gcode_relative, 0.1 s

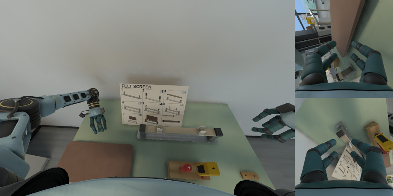R 302 -429 311, 10 14 -98, -82 57 0, 35, tips 18 -25 131, 19 26 132, -19 25 131, -19 -25 131. L 334 294 104, -77 -34 -54, 52 15 -84, 34, tips 18 25 131, 19 -25 131, -19 -25 131, -19 25 131. Base. Camera 129 4 678, 63 3 -78, 5 -100 0

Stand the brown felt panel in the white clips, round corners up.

T1 G91 G1 X0.3 Y0.3 Z0.0
T2 G91 G1 X-6.2 Y4.1 Z-14.6 A0.4 B1.3 C0.4 S34.8
